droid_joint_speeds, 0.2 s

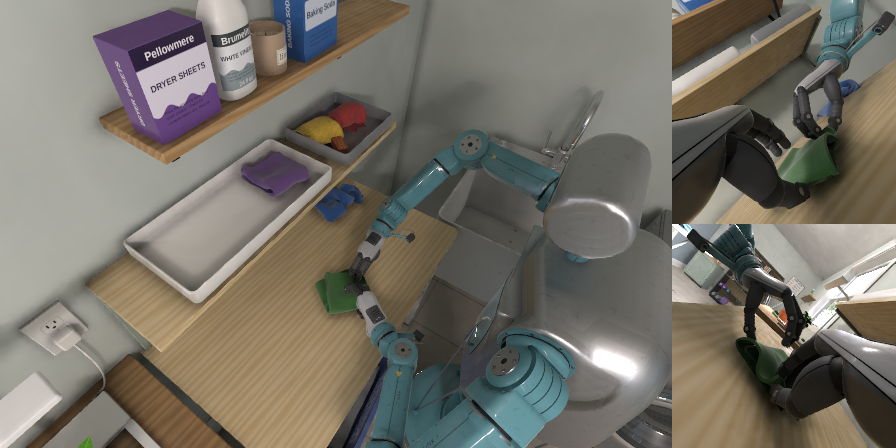R joints 101 19 -133 83 -141 -30 -135, 490 43 881, 2 51 -86, 3 86 51, 3, tips 17 42 120, 21 59 123, 4 61 123. L joints 38 60 -74 134 -39 -47 89, 448 129 901, 61 -28 -74, -67 32 -67, 49, tips 15 -14 124, 21 -79 125, 4 -79 125. Torso joints 281. Base. Camera 229 590 1787, 36 -56 -75, -82 -57 3

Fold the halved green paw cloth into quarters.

[-0.13, 0.06, 0.09, -0.06, 0.00, -0.10, -0.11, 1.00, -0.002, 0.010, 0.000, 0.001, -0.007, 0.001, 0.000, 0.000, 0.000, 0.00, 0.00, 0.00, 0.00, 0.00, 0.00, 0.00, 0.48, 0.000, 0.000, 0.000, 0.000, 0.000, 0.000, 0.000, 0.000, 0.000, 0.000, 0.000, 0.000, 0.00]
